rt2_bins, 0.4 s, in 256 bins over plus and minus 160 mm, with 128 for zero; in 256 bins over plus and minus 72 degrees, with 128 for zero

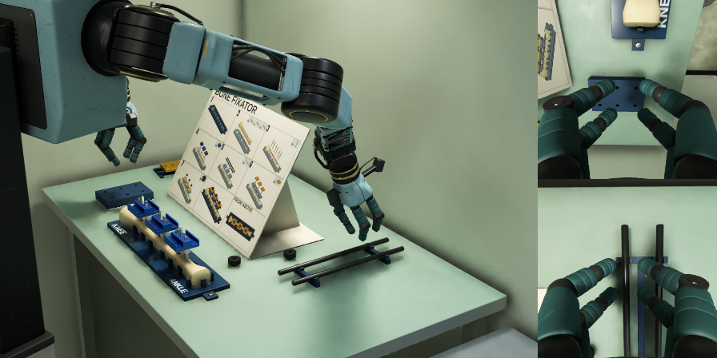R 592 -286 67, 34 -11 -94, -31 -95 0, 21, tips 18 -19 131, 19 19 131, -19 19 131, -19 -19 131. L 423 278 140, 0 0 -100, -95 30 0, 24, tips 19 20 131, 19 -20 131, -19 -19 131, -19 20 131. Base. Camera -709 -1137 795, 71 60 -37, 65 -76 0

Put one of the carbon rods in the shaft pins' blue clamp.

0 127 130 121 128 128 128 206 128 128 128 128 128 128 128 128 128 128 128 128 128 128 128 128 128 128 199 128 128 128 128 128 128 128 128 128 128 128 128 128 128 128
